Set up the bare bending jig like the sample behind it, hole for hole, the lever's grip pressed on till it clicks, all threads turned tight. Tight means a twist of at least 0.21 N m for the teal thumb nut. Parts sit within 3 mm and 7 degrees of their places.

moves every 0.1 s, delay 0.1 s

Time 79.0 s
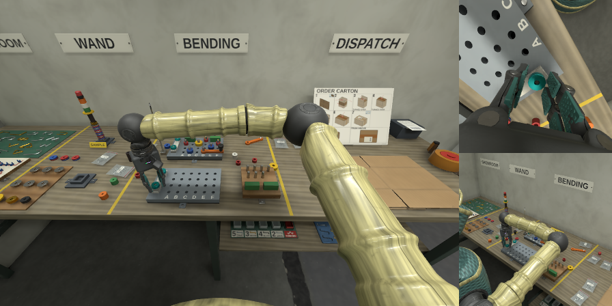C537 R433618362500600501420500440036e553552353 E507537

hold
R500500500499521500487e500499500
R500500500499542500500
R500500500500550500500e499490498
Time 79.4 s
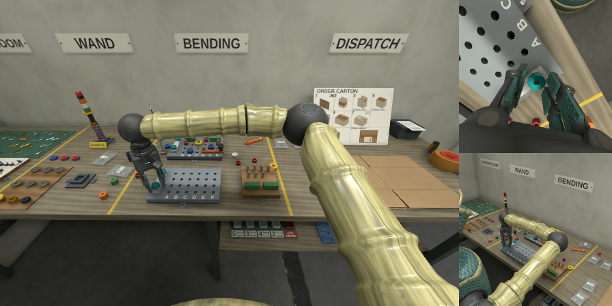C537 R433618362500600500413500450035e553552353 E507537

R501500500500550500500
R500500500500550500500e499488497
R500500500500550500494e499489497
R500500501500551500500e498488497
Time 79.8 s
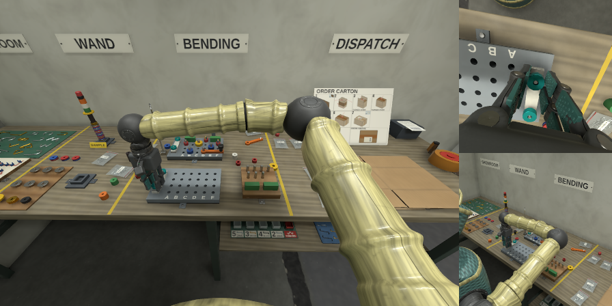C537 R433618362500600500403500524027e552547352 E507537

R500500501500550500500
R500500501500550500500e498485496
R499500501500551500500e497487496
R499500501501551500500e497485495
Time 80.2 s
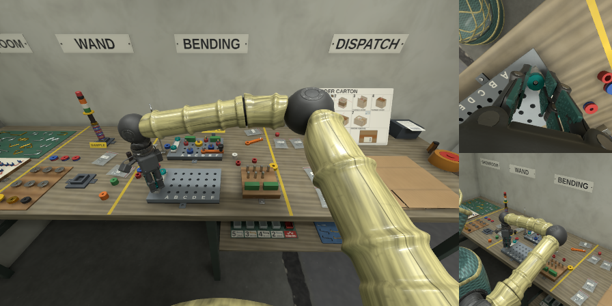C537 R433618362500600499455501589027e551540351 E507537

R499500501501552500500
R499500501500552500500e496482494
R499500501500553501500e496483494
R499500502501553501500e495482493
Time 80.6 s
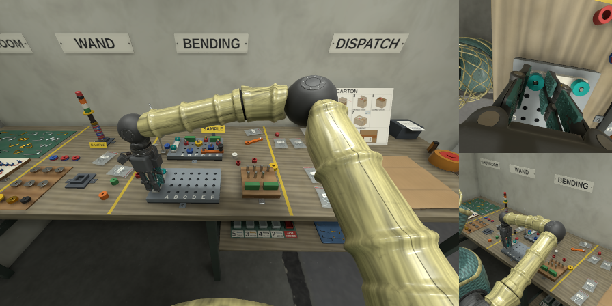C537 R433618362501600500523500597026e549534349 E507537

R499500502501552500500
R499500502500553500500e493479491
R499500502500553500500e493480491
R500500502501553500500e491478489
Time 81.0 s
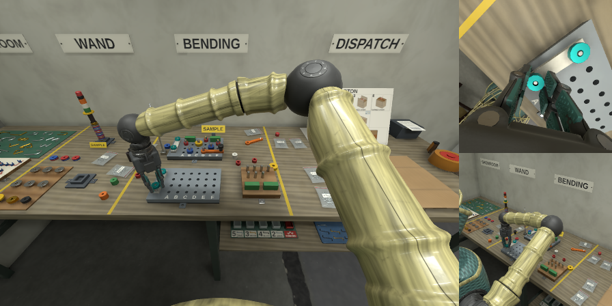C537 R433619362500600499591500542026e546524344 E507537

R500500501501553500500
R500500501501552500500e489476487
R500500501501552500500
R500501501500553500500e486476484
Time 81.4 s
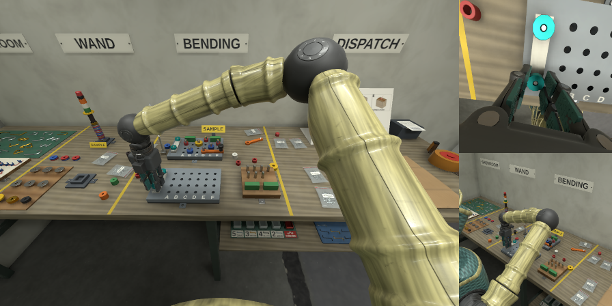C537 R433619362500600500596500473026e543516340 E507537

R500501501500553500500e485477483
R500501501501553500500e484476482
R500501501501553500500
R500501501500541500500e484481483
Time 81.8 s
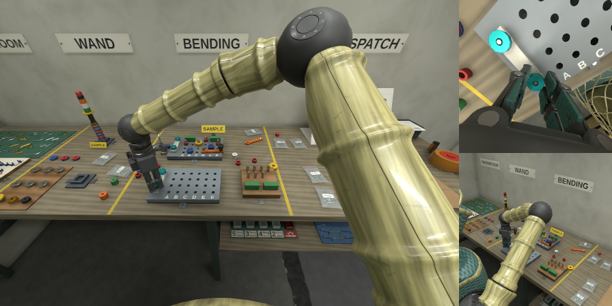C537 R433618362500600500547500412026e536506333 E507537

R500501501501520500500
R500501501501493500510
R500501501500466499509e512516514
R500500501500451499500e518524520
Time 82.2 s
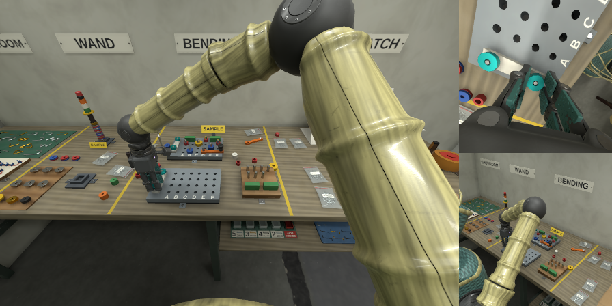C537 R433618362500600500518500402030e533501329 E507537

R501500500500448500500e518524519
R500500499501448500500e517524518
R500500500501447500500
R500500500500447500500e513524515
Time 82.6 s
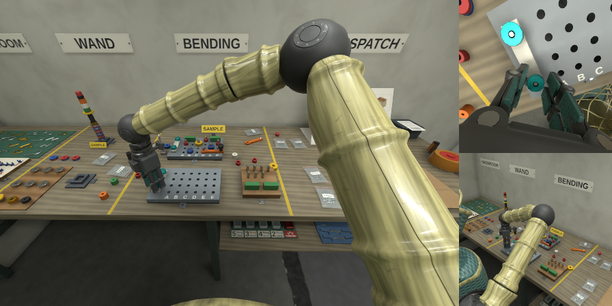C537 R433618362500600500582500443035e540512337 E507537

R500500500500447500500
R500500500500448499500e509523512
R500499500500448499500e509524512
R500500500500448500500e508523511
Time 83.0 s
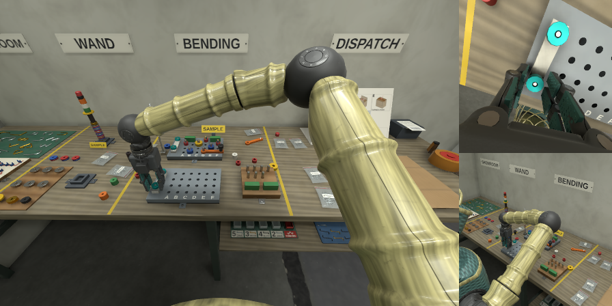C537 R433618362500600500596500529035e546525345 E507537

R500501500500447500500e507520509
R499500499500448500500e505520508
R499500500501448499500e505519507
R501500500501448499500
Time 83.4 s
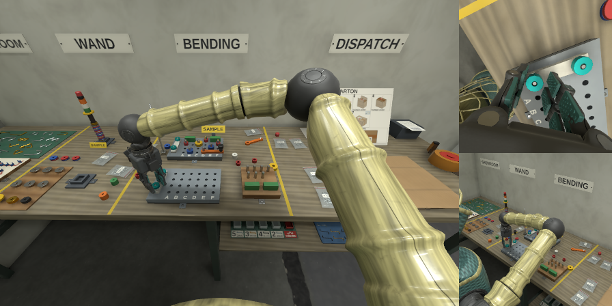C537 R433619362500600500545500589035e549534348 E507537

R500500500500447500500e505517506
R500500500500448500500e505521507
R500500500500449500500
R500500500500450499500e502514504
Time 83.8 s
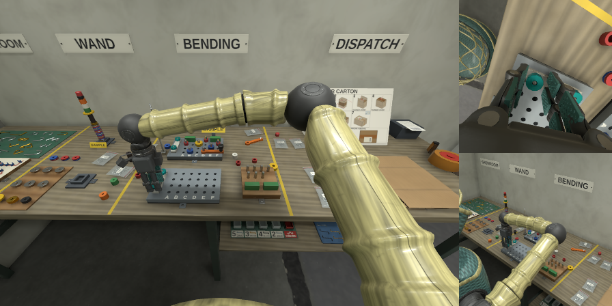C537 R433619362500600500468500595035e551541350 E507537

R499500499501450499500
R500501500501450500500e502515504
R500499500500450500500
R500500500500450500500e502513503
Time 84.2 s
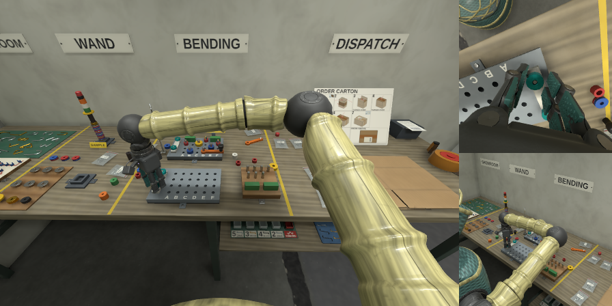C537 R433619362500600500411500545035e552547352 E507537

R500500500500450499500e501514503
R500500500500450499500
R500500500500451500500e501510502
R500500499500454500500e502511502
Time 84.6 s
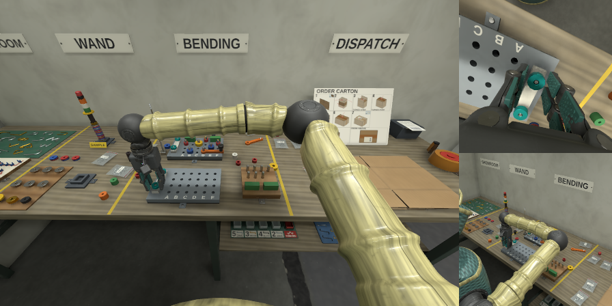C537 R433619362500600500402500480035e552550353 E507537

R500501500500471500500
R500500500501489500500
hold
hold
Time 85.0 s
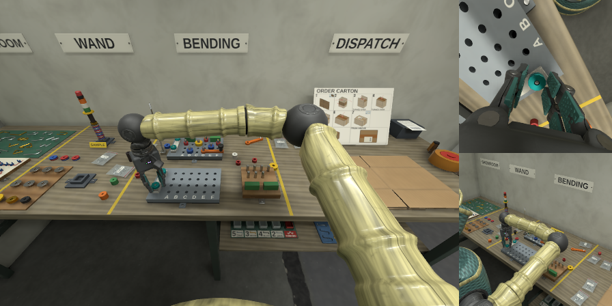C537 R433618362500600500421500439035e553553353 E507537

R500500500499522500487e500499500
R500500500499543500500e499494499
R500500500500550500500e499490498
R500500501500550500500e499490498
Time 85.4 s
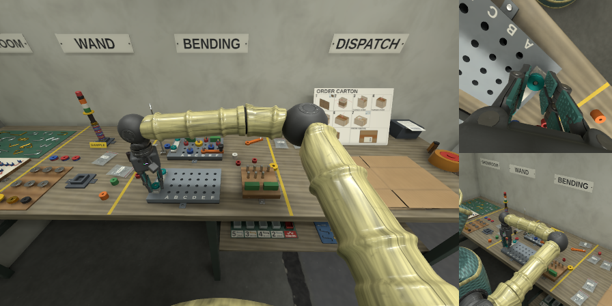C537 R433619362500600500405500467027e552552353 E507537

R500500501500551500500
R500500501500551500493e499487497
R500500501501550500504e499489497
R500500501501550500500
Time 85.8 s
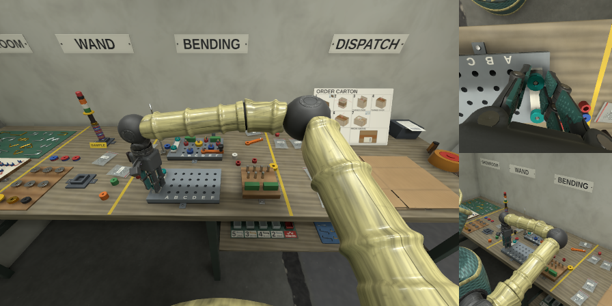C537 R433619362500600499414500551027e552546352 E507537

R500500501500551500500e498485496
R500500501500550500500e498489497
R500500502500551500500
R500500502500553500500e497484495
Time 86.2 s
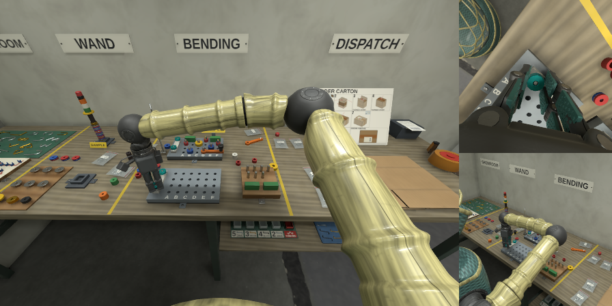C537 R433619362500600500464501593027e551541351 E507537

R500500502501553500500
R500500502501553500500e495481493
R500500502501553500500
R500500502501553500500e494480492
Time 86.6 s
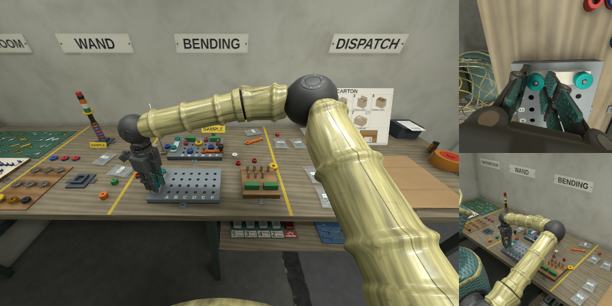C537 R433619362500600499551500586027e548531347 E507537

R500500502500553500500
R500500502500553500500e492479491
R500500502501553500500e492479490
R500501502501553500500e490477488
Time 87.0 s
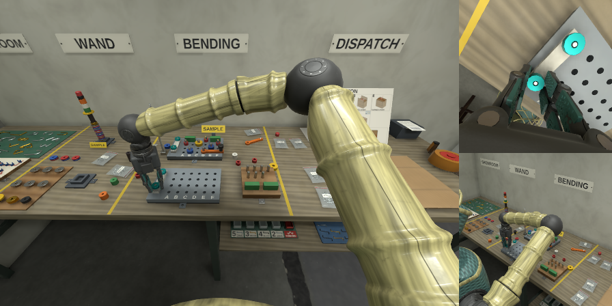C537 R433619362500600499597500523027e546523344 E507537

R500501501501553500500e489476487
R500501501500553500500
R500501501500553500500e486475484
R500501501501553499500e485477484
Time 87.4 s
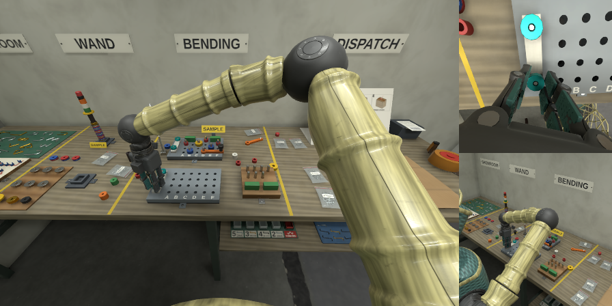C537 R433619362500600499589500455027e542515339 E507537

R500501501500553499500
R500501501500553500500e481475480
R500501501501541500500
R500501501501520500500
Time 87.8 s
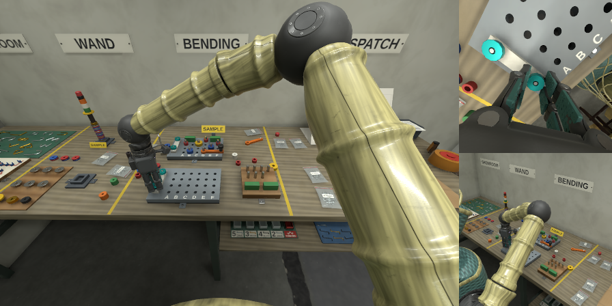C537 R433619362500600499528499404027e535505332 E507537

R500501501501493500510e502503503
R500501501501468500509e512515514
R500501501501453500500e516522518
R500500500500449500500
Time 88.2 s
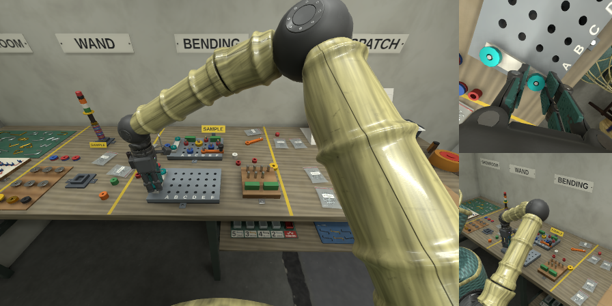C537 R433619362500600500542500409036e537508334 E507537

R500499500500448499500e515523516
R500499500501449499500e514524516
R500501500500449500500
R500500500500449500500e511522512
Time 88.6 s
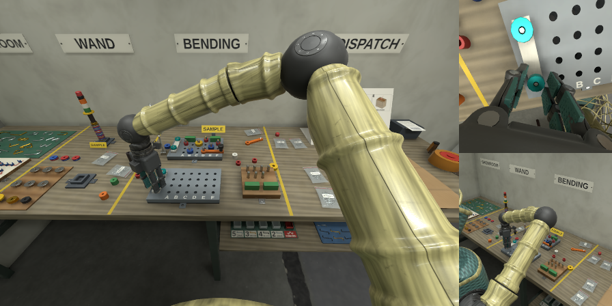C537 R433619362500600500594500466036e543518341 E507537

R500500500500449500500e510523512
R500500500500449500500e509522511
R500500500500449500500e508521510
R500500499501449499500e506519508
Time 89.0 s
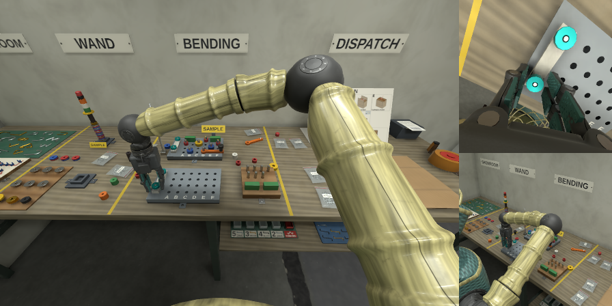C537 R433619362500600500590500543036e547528346 E507537

R500500500501449499500e505518507
R500500500500448500500e505519507
R500500500500449500500e505518507
R500500500500449500500e504517506
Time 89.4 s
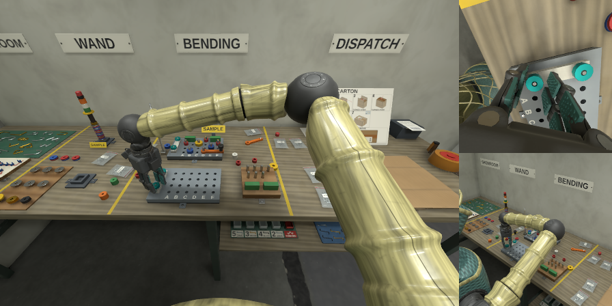C537 R433619362500600500542500591036e549534348 E507537

R500500500500449499500e503516505
R500500500500449500500e503516505
R500500500501449500500e503514504
R500500499501449500500e502514504
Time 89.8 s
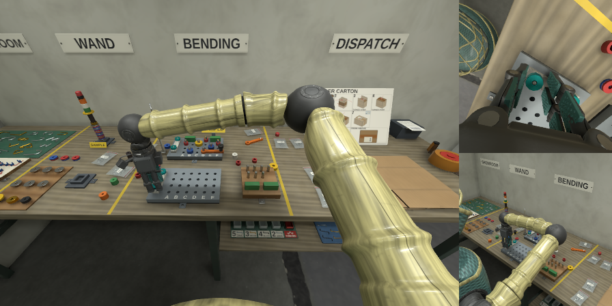C537 R433619363500600500457500590036e551543351 E507537

R500500500500449499500e502515504
R500500500500449499500
R500501500500449500500e501513503
R500500499500449500500e502514503
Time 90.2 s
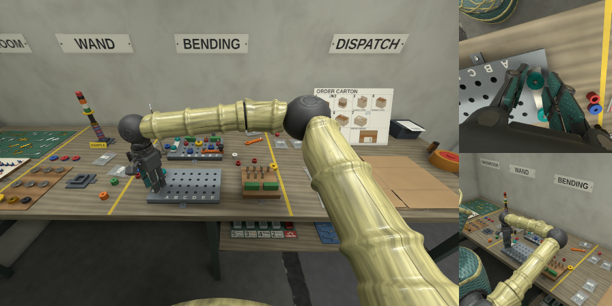C537 R433619362500600500410500543036e552547352 E507537

R500500500500460500500
R500500500501481500500
hold
R500500500500500500500
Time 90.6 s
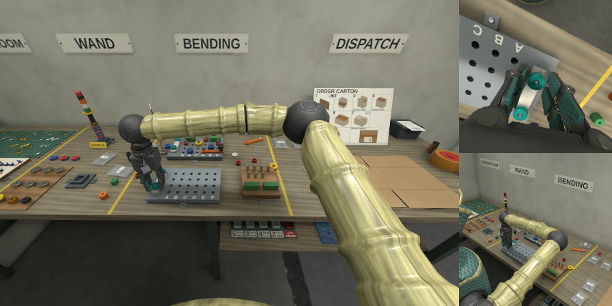C537 R433619362500600500401500488036e552551353 E507537

hold
hold
R500500499500522500487e500497499
R500500500500544500500e499492498
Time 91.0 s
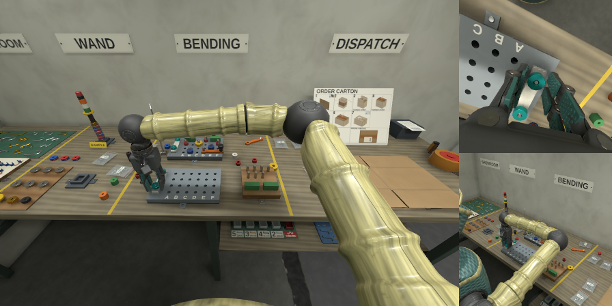C537 R433619362500600500401500488036e552551353 E507537

R500499500500550500500e499490498
R500499501500551500500
R500499501500552501500e498487497
R500499501500552501494
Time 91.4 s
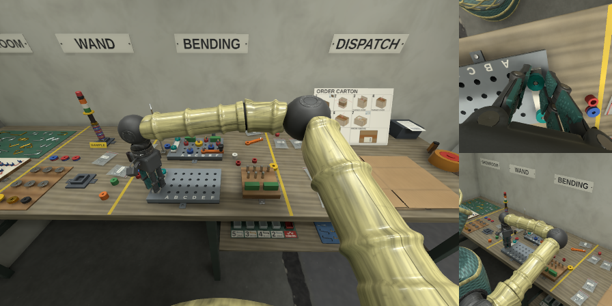C537 R433619362500600500423500564027e552545352 E507537

R499500501500551500500e498486496
R499500501500551500500e497487496
R499500501500552500500e497485495
R499500501500552500500e496485495
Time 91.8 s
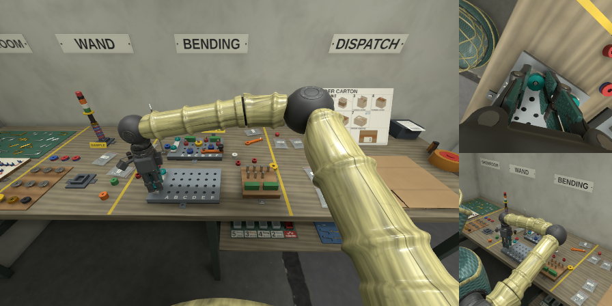C537 R433619362500600500481500598026e551540351 E507537

R499500502500552500500
R499500502500551501500e496481493
R499500502501552501500e496482493
R500500502501552500500e494482493
